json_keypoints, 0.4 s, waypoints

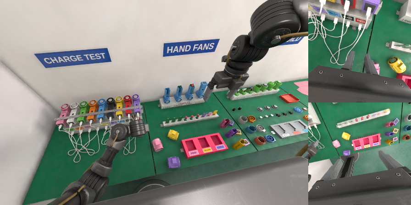R 415 -358 479, 0 0 -100, 1 -100 0, 110. L 474 17 169, 41 0 -91, 1 -100 1, 30. Base. Camera 126 -15 837, 64 -12 -76, -18 -98 0
{"right": {"points": [415.1, -358.3, 598.9, 414.5, -293.2, 478.9, 415.5, -423.2, 478.8]}, "left": {"points": [424.8, 16.5, 278.3, 474.8, -8.7, 169.2, 474.1, 41.8, 168.9]}, "base": [0.0, 0.0, 0.000]}

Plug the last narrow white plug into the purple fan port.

{"right": {"points": [415.3, -357.8, 598.9, 414.7, -292.8, 478.9, 415.8, -422.8, 478.9]}, "left": {"points": [354.2, 15.8, 250.5, 403.8, -9.1, 141.2, 403.0, 41.4, 141.0]}, "base": [-0.1, 0.0, 0.000]}
